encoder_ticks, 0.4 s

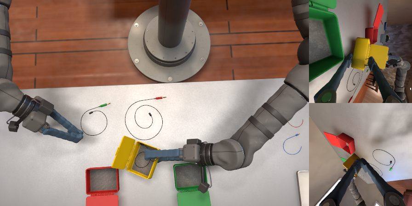R joints 67 34 -71 59 -81 67 -146, 708 -134 86, 22 76 -62, -63 -38 -68, 0. L joints 67 36 -86 61 -50 49 -16, 698 110 44, 29 -82 -50, -1 -52 85, 53. Camera 670 102 929, -15 -5 -99, -28 96 0
2807,2438,1243,2724,1131,2809,387,0,2811,2453,1065,2744,1475,2602,1867,53

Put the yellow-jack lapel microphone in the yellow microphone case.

2807,2438,1243,2725,1130,2809,388,0,2807,2482,1068,2766,1476,2609,1860,53
